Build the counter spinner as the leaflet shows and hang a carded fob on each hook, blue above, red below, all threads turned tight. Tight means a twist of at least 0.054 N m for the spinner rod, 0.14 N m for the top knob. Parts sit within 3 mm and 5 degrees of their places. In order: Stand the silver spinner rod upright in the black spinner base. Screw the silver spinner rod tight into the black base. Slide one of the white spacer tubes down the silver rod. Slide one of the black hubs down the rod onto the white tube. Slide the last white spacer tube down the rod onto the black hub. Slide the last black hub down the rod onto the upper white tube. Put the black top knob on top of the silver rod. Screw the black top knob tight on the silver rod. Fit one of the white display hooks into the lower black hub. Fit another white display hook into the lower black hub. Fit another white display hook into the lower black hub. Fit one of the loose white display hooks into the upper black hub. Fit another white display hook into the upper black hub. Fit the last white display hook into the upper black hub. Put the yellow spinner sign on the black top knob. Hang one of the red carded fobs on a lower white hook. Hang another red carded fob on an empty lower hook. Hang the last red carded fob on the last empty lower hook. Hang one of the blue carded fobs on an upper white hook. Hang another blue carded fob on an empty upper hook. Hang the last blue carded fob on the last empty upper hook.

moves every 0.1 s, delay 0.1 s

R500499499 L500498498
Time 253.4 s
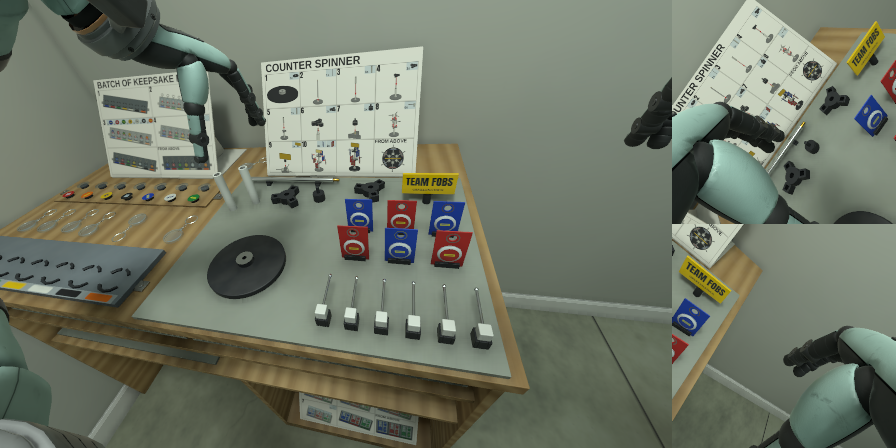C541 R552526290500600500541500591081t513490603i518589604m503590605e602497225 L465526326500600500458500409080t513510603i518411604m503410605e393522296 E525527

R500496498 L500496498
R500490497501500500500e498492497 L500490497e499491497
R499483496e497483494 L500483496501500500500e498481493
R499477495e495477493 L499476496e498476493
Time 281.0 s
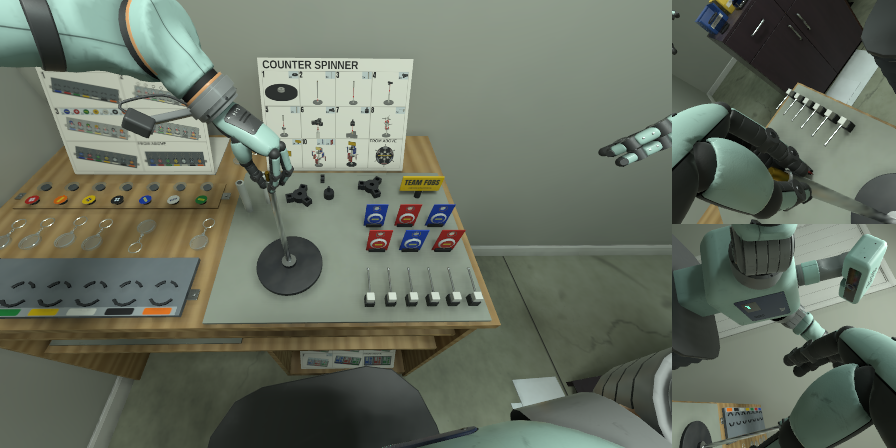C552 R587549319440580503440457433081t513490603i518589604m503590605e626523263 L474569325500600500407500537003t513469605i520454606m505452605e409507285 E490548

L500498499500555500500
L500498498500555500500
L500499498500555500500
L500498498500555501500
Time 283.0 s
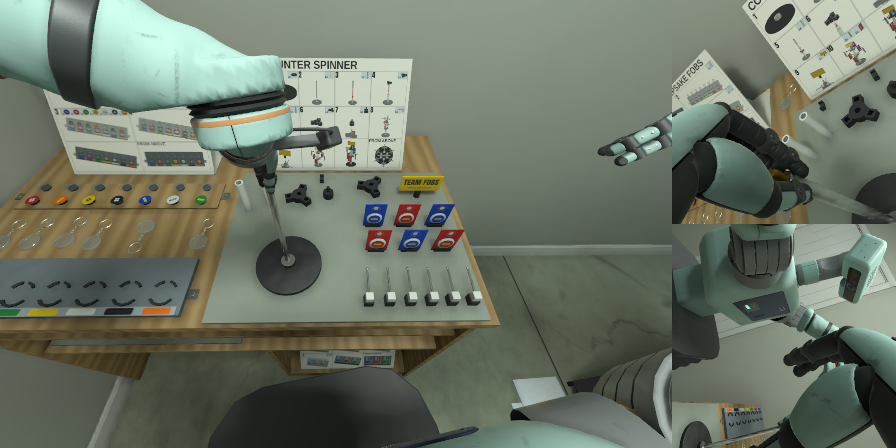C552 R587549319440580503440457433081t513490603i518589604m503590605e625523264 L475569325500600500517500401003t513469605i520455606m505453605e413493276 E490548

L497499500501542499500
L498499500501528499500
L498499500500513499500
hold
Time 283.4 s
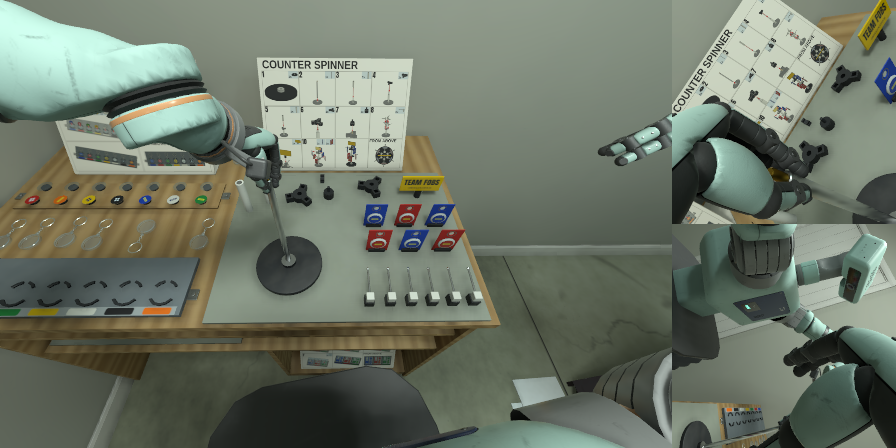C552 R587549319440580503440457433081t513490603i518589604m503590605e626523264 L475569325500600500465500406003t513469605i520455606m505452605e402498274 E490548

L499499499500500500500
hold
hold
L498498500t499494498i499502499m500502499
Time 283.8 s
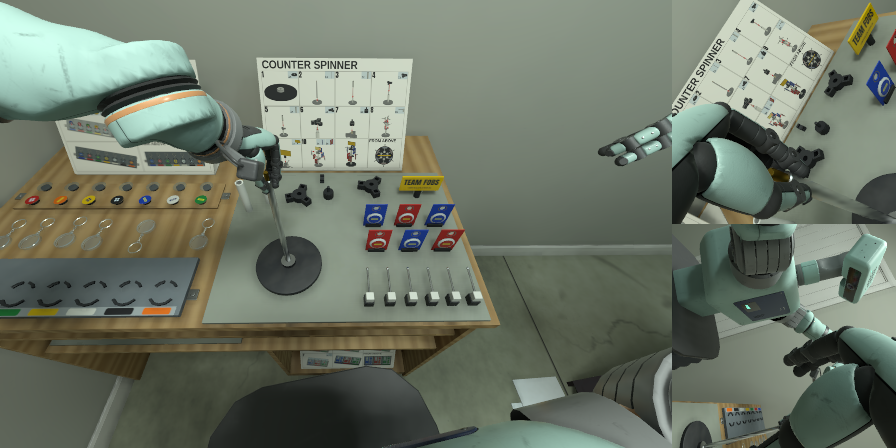C552 R587549319440580503440457433081t513490603i518589604m503590605e625523264 L475569325500600500464500407003t513469605i520455606m505452605e402498274 E490548

Lt500501500i500501500m500501500
Li500499500m500499500
L498499499t500501500i500498500m500498500
Lt499501500i500498500m500497500
Lt499502500i500497500m500496500
Lt499505499i500492499m500494500
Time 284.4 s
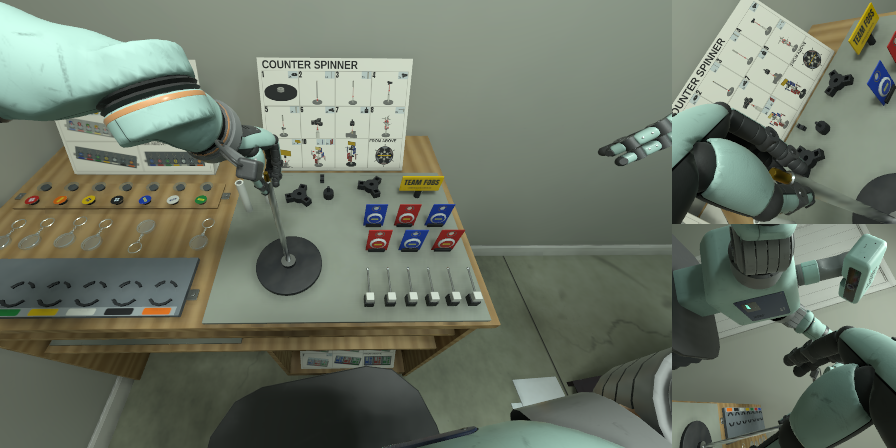C552 R587549319440580503440457433081t513490603i518589604m503590605e625523264 L474569325500600500464500407009t513473605i521452606m505450605e402498274 E490548

Li499492499m500496500
Lt500502499i499495499m501498500
Li500499500
hold
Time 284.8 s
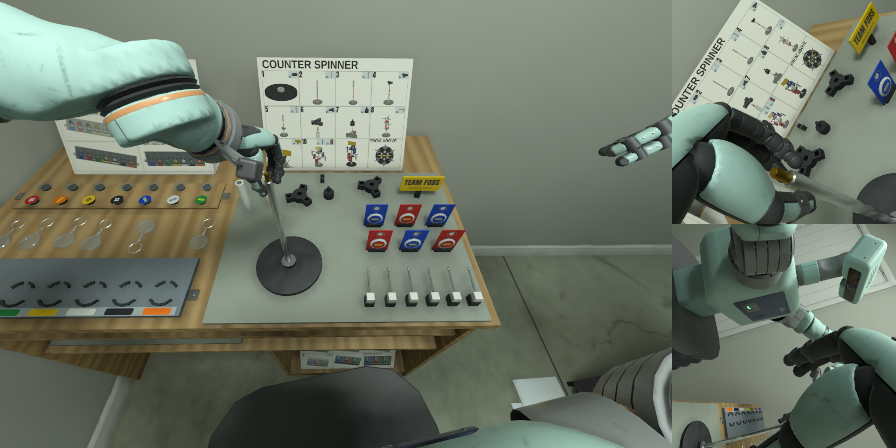C552 R587549319440580503440457433081t513490603i518589604m503590605e626523263 L474569325500600500464500407018t513476604i520445605m505446605e402498274 E490548

hold
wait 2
L499498499500493500500
L499498499500479500500
L500499498500465500500
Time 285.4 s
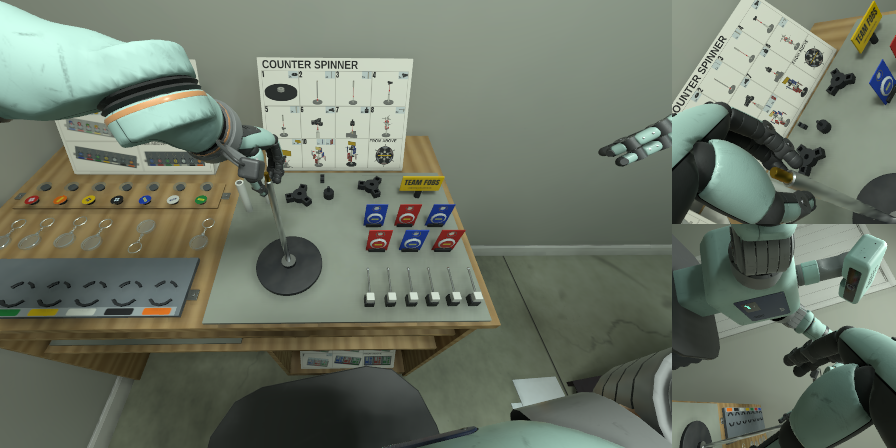C552 R587549319440580503440457433081t513490603i518589604m503590605e626523263 L474569325500600500473500404017t513476604i520445605m506446605e405496274 E490548

L500499498500454500500
L500498499501448500500
L500498499501445501500
L499498499500445501500
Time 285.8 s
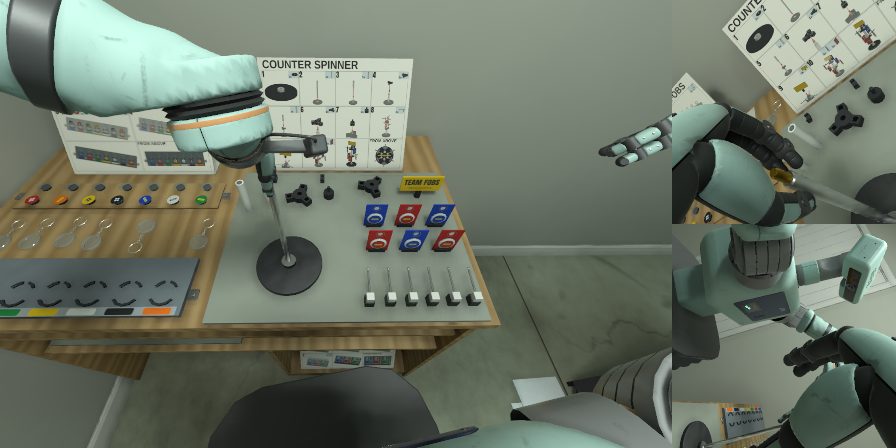C552 R587549319440580503440457433081t513490603i518589604m503590605e625523264 L474569325501600500542500409017t513476604i520446605m506446605e424491279 E490548

L499499498500445501500
L499499498500445501500
L499499498500445501500
L499499498500445500500
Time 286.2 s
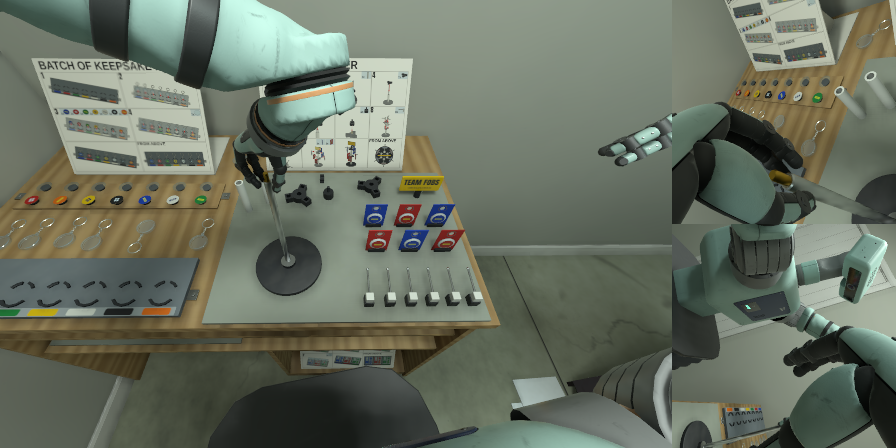C552 R587549319440580503440457433081t513490603i518589604m503590605e625523263 L474569325500600500596500470017t513476604i520446605m506446605e440493284 E490548

L499499498500446500500
L499499498500446500500
L499499499500446500500
L499499499500446500500
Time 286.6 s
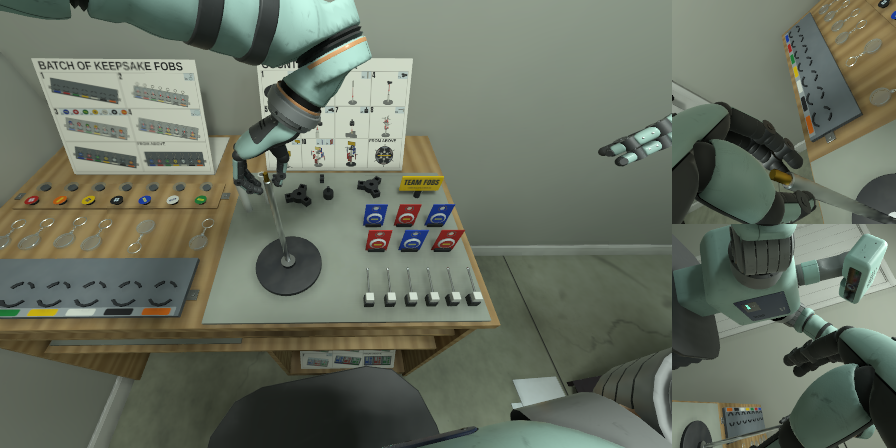C552 R587549319440580503440457433081t513490603i518589604m503590605e625523263 L474569325500600500586500552017t513476604i520446605m506446605e445501289 E490548

L499499498500446500500
L498499498500447500500
L498500498500447500500
L498500498500446499500e463513504
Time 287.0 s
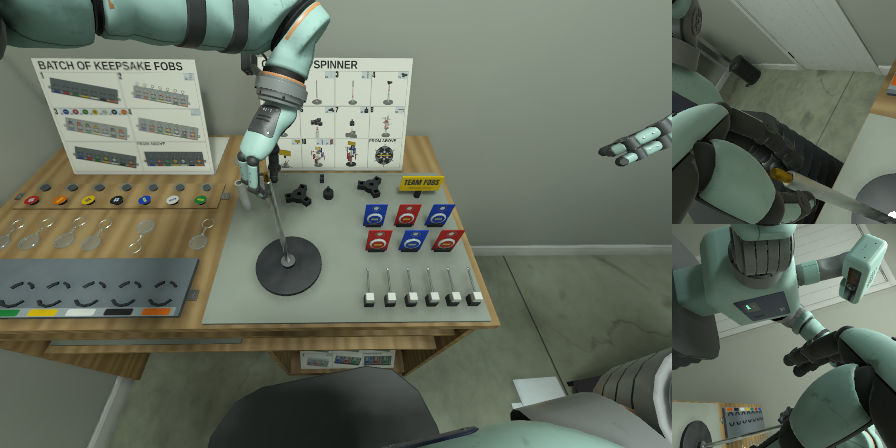C552 R587549319440580503440457433081t513490603i518589604m503590605e625523263 L474569325499600500520500598017t513476604i520446605m506446605e435509293 E490548

L498499498500446499500
L498499498500446499500
L499498498501446499500
L499498498501446499500e459492480
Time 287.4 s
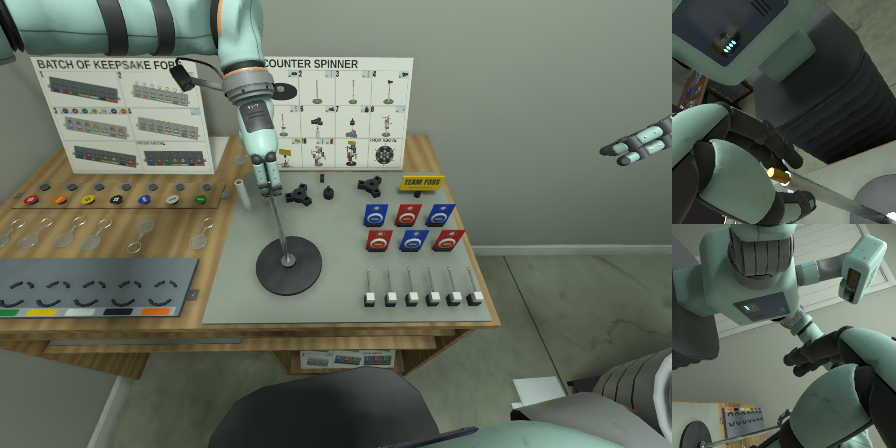C552 R587548318440580503440457433081t513490603i518589604m503590605e626522263 L474569325499600499441500581017t513476604i520446605m506446605e416510289 E490548

L499499498501445499500
L500498498501450499500
L500498498501459499500
L500498499501473499500
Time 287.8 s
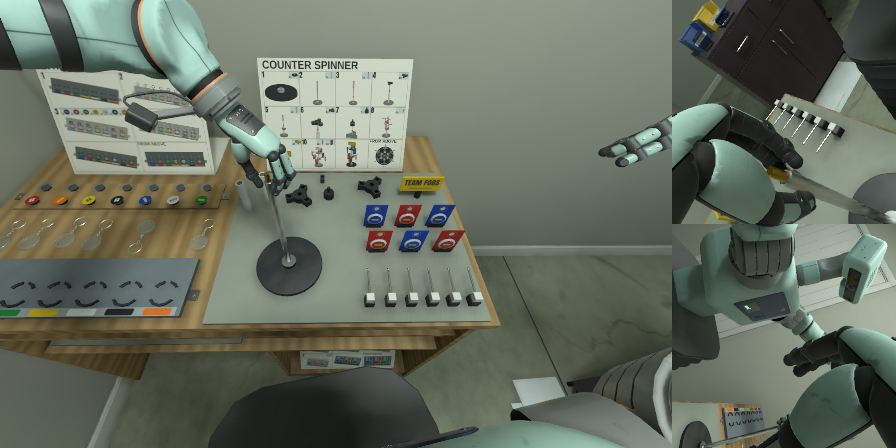C552 R587549319440580503440457433081t513490603i518589604m503590605e626523263 L475569325499600499401500516017t513476604i520446605m506446605e404504280 E490548

L500498499501489499500
L499498499501498499500
hold
L499499498
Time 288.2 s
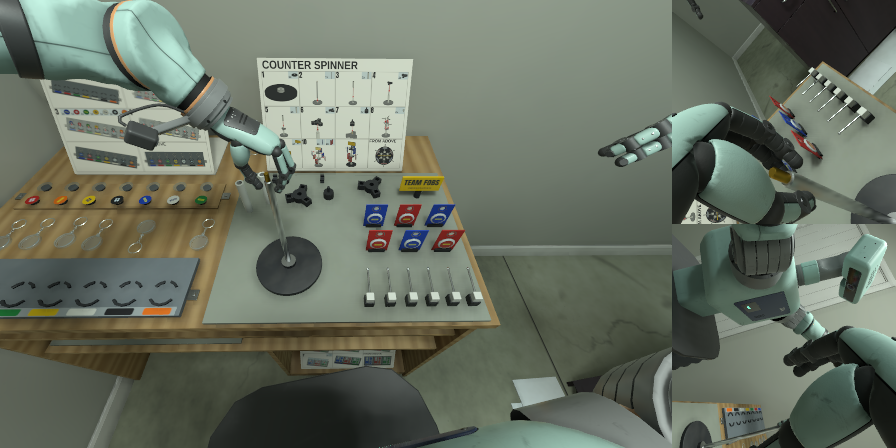C552 R587549319440580503440457433081t513490603i518589604m503590605e625523263 L474569325501600500400501499017t513476604i520446605m506446605e402503278 E490548

Lt500496500i500504500m500505500
hold
Lt500496500i500504500m500505500
Lt500496500i500505500m500505500
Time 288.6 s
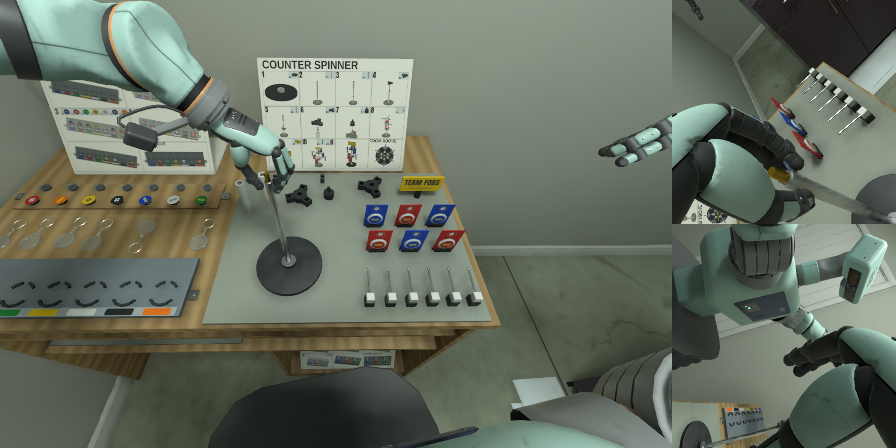C552 R587549319440580503440457433081t513490603i518589604m503590605e626523263 L474569325501600500400501499011t513473604i520449605m506450605e402503278 E490548

Lm500505500
Li500505500m500501500
Lt500501500i500505500m500499499
Lt500497499i499501499m500503498
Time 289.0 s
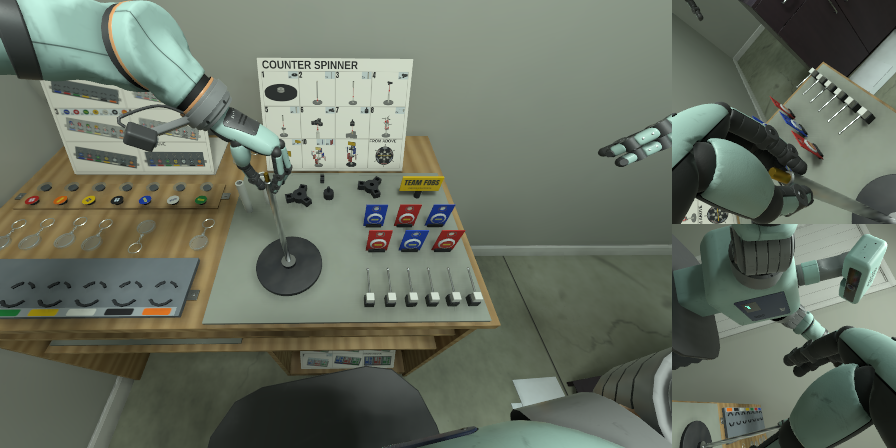C552 R587549319440580503440457433081t513490603i518589604m503590605e626523263 L475569325501600500400501499006t513472605i521453606m506452606e402503278 E490548

Lt500492498i499502499m499506498
hold
L499499499500507500500t501493498i499502499
L499499499500520500500m500504498
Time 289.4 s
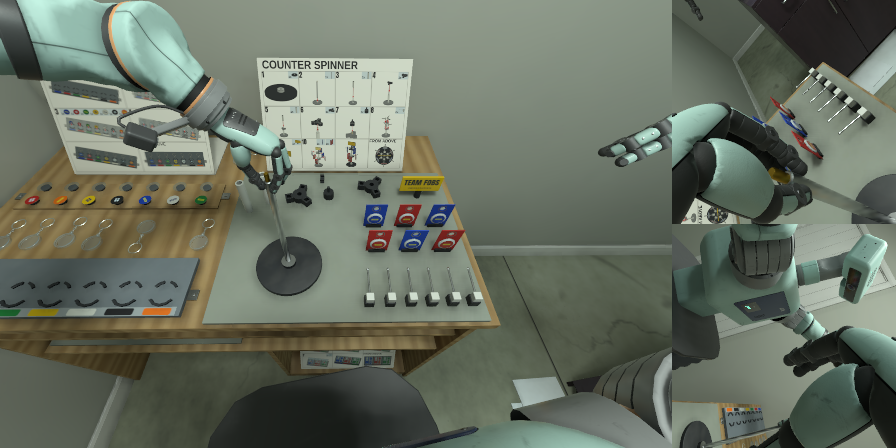C552 R587549319440580503440457433081t513490603i518589604m503590605e626523263 L474569325501600500400501501005t513470604i520453605m505453606e403503279 E490548

L499499499500535500500
L499499499500547500500t500493498i499504499m500504498
L499499499500552500500i499505498m500505498
L499499498500554500500t499492497e543508523
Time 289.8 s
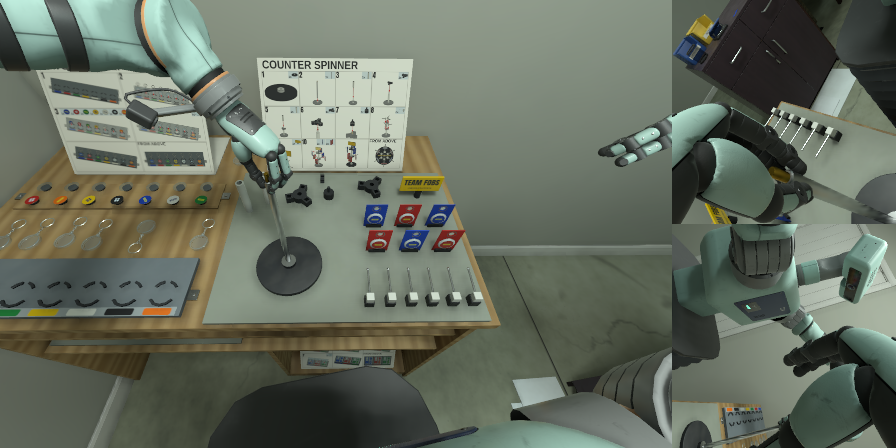C552 R587549319440580503440457433081t513490603i518589604m503590605e626523263 L474569325501600500417501556004t514470604i520452606m505453605e412510288 E490548

L499499498500555500500
L499499498501555501500t498492497
L499499498501554501500
L499498498501554501500
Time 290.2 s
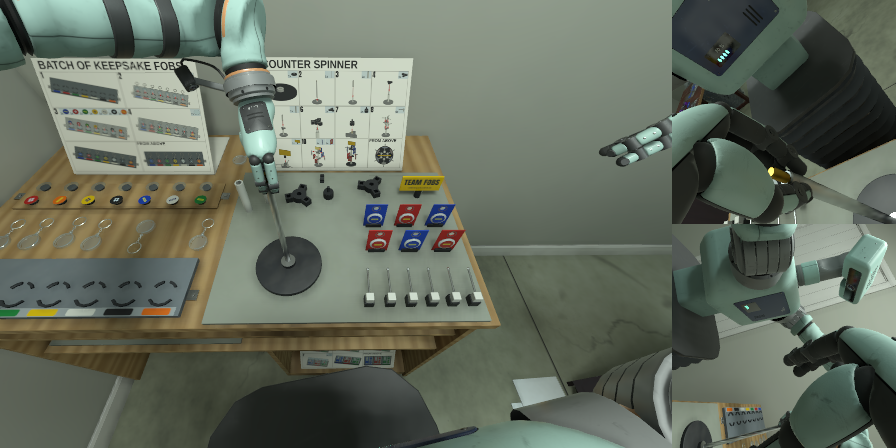C552 R587549318440580503440457433081t513490603i518589604m503590605e625522263 L474569325501600500485500599004t514470604i520453605m505453605e431510294 E490548

L499498498501554501500
L499498498501555501500
L499498498501555501500
L498498498501555501500
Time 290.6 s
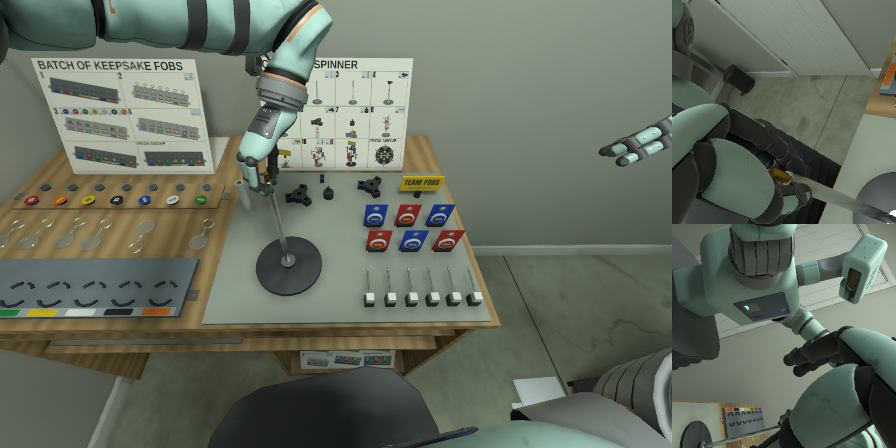C552 R587549318440580503440457433081t513490603i518589604m503590605e625523263 L474569325501600499562500578004t513470604i520453605m505453605e444504291 E490548

L498498499501556501500
L498498499501556501500
L498498499501555500500
L498498499500554500500
